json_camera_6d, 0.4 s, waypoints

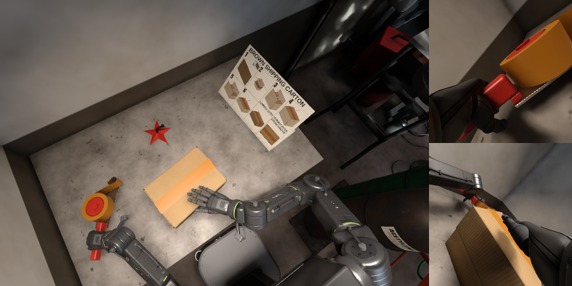R -22 233 834, -34 23 91, -87 -44 -21, 25, tips 46 87 63, 22 121 81, 4 129 86, -15 122 82, -34 103 71. L -456 373 900, -28 38 88, 96 14 24, 0, tips 4 -21 104, 14 -33 74, 4 -28 70, -7 -21 67, -17 -25 68. Base. Camera 1821, 8 -34 -94
{"right": {"position": [-0.022, 0.233, 0.834], "rotation": [-0.355, 0.867, -0.350, -0.871, -0.443, -0.211], "gripper": 0.025, "thumb": [0.046, 0.087, 0.063], "index": [0.022, 0.121, 0.081], "middle": [0.004, 0.129, 0.086], "ring": [-0.015, 0.122, 0.082], "little": [-0.034, 0.103, 0.071]}, "left": {"position": [-0.456, 0.373, 0.900], "rotation": [0.027, -0.914, 0.404, 0.960, 0.136, 0.244], "gripper": 0.000, "thumb": [0.004, -0.021, 0.104], "index": [0.014, -0.033, 0.074], "middle": [0.004, -0.028, 0.070], "ring": [-0.007, -0.021, 0.067], "little": [-0.017, -0.025, 0.068]}, "base": [0.000, 0.000, 0.000]}

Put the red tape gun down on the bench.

{"right": {"position": [-0.022, 0.233, 0.834], "rotation": [-0.355, 0.867, -0.350, -0.871, -0.443, -0.212], "gripper": 0.025, "thumb": [0.046, 0.088, 0.063], "index": [0.022, 0.122, 0.080], "middle": [0.004, 0.129, 0.086], "ring": [-0.015, 0.122, 0.082], "little": [-0.033, 0.103, 0.072]}, "left": {"position": [-0.460, 0.383, 0.931], "rotation": [0.069, -0.926, 0.371, 0.950, 0.175, 0.260], "gripper": 0.000, "thumb": [0.004, -0.023, 0.104], "index": [0.013, -0.032, 0.072], "middle": [0.005, -0.027, 0.066], "ring": [-0.007, -0.020, 0.064], "little": [-0.014, -0.023, 0.062]}, "base": [0.000, 0.000, 0.000]}
